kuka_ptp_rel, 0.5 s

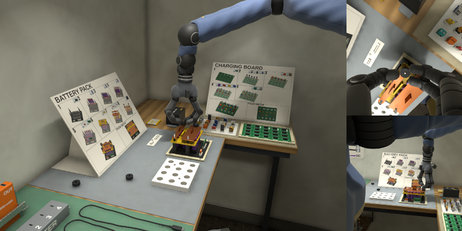R joints 113 55 -126 106 -68 9 -73, 729 -417 884, 1 4 -100, -86 -51 -3, 19, tips 0 -22 158, 15 20 160, -15 20 160. Torso joints 663. Base. Camera 459 615 1320, 27 -90 -35, -96 -30 1

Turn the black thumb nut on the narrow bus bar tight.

PTP_REL {A1 -0.55, A2 0.28, A3 0.92, A4 -0.23, A5 -0.52, A6 0.13, A7 6.84}
GRIP(9.0)
SET_thumb({thumb_x 0.0, thumb_y 5.0, thumb_z 0.1})
SET_index({index_x 0.0, index_y -5.1, index_z 0.1})
SET_middle({middle_x 0.0, middle_y -4.6, middle_z 0.0})
